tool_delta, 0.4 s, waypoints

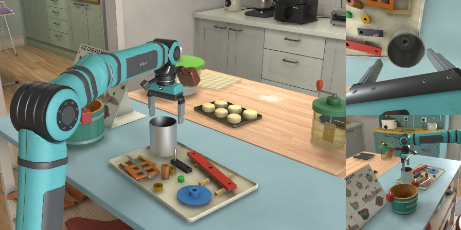R -30 553 1333, 0 100 0, -81 0 58, 110. Camera 691, 0 38 92, 100 1 0

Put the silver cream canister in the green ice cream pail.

R506507517
